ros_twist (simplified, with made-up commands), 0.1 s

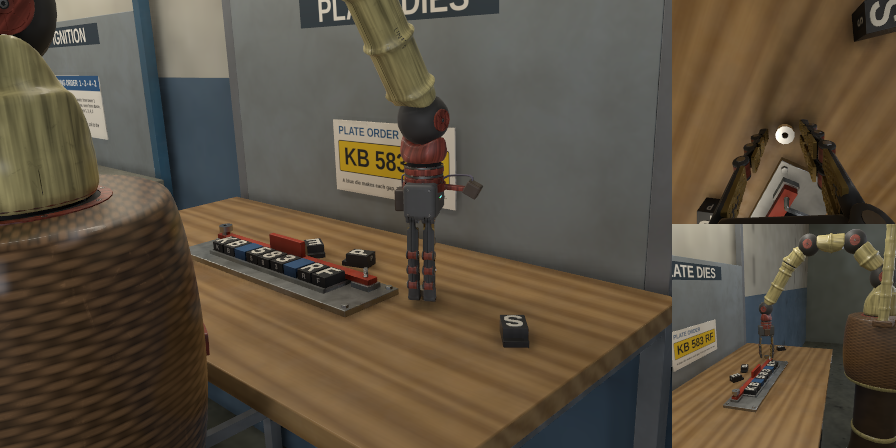R 616 212 29, -1 0 -100, -64 -77 0, 50. Base. Camera 102 -738 440, 34 90 -27, 93 -37 -6

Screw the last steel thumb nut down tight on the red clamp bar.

twist: {linear: {x: 0.000, y: 0.000, z: 0.000}, angular: {x: 0.00, y: 0.00, z: 0.00}}
gripper: {position: 0.039}
cmd_vel: {linear: {x: 0.000, y: 0.000}, angular: {z: 0.00}}
